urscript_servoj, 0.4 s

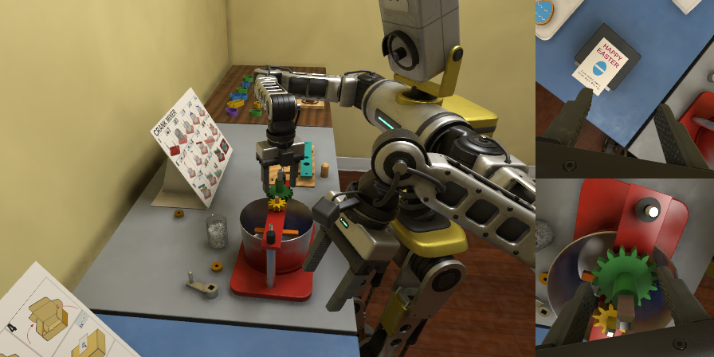R joints 92 26 -84 113 -86 96 -11, 358 -49 193, 0 -1 -100, -99 -15 0, 64. L joints 95 84 -68 114 91 -95 -140, 406 389 302, 38 -1 -93, 16 -99 7, 64. Torso joints 468. Base. Camera 567 745 705, -19 -84 -52, -98 22 0
servoj([1.6048, 0.4492, -1.4674, 1.9785, -1.5001, 1.6720, -0.1914]) # right
rq_move(106) # right
servoj([1.6556, 1.4677, -1.1826, 1.9945, 1.5861, -1.6572, -2.4469]) # left
rq_move(108) # left
set_torso([0.468])
set_base([0.000, 0.000, 0.0000])

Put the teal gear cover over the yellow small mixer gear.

servoj([1.6768, 0.4384, -1.4016, 1.9474, -1.4052, 1.7382, -0.1953]) # right
rq_move(105) # right
set_base([0.000, 0.000, 0.0002])
